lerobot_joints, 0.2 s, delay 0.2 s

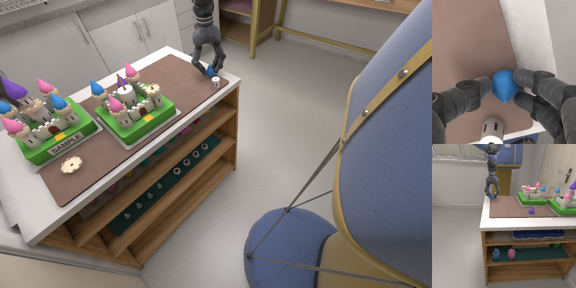R joints 100 56 -122 113 -66 -5 -89, 652 -380 843, 0 0 -100, -58 -81 0, 25, tips 0 -25 176, 15 20 178, -15 23 177. Torso joints 738. Camera 250 279 1305, 32 -52 -79, -89 -45 -6
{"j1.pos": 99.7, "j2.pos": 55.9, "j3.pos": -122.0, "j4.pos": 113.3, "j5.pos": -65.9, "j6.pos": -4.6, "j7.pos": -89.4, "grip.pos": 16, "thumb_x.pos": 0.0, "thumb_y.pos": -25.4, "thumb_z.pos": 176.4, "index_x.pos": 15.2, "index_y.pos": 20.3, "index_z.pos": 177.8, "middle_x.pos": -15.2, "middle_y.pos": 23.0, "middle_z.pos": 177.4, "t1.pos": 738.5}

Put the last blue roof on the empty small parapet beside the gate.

{"j1.pos": 105.5, "j2.pos": 55.5, "j3.pos": -119.1, "j4.pos": 116.3, "j5.pos": -71.8, "j6.pos": 0.3, "j7.pos": -85.6, "grip.pos": 6, "thumb_x.pos": 0.0, "thumb_y.pos": -17.8, "thumb_z.pos": 174.1, "index_x.pos": 15.2, "index_y.pos": 14.4, "index_z.pos": 175.8, "middle_x.pos": -15.2, "middle_y.pos": 16.2, "middle_z.pos": 175.5, "t1.pos": 738.4}
